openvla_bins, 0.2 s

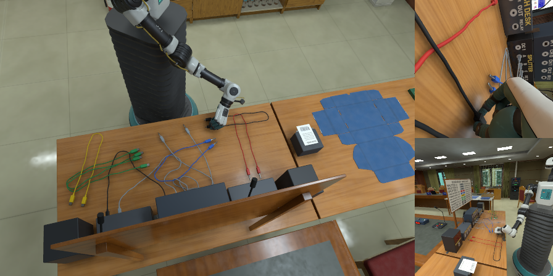R 23 -65 1401, -66 41 63, 14 89 -43, 2, tips 15 34 124, 16 59 126, 6 44 70, -10 40 61, -20 39 55. Base. Camera 1231, 8 -45 -89

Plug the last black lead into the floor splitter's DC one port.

128 128 128 128 128 128 0 128 128 128 128 128 128 128 128 126 128 128 127 128 129 127 128 128 128
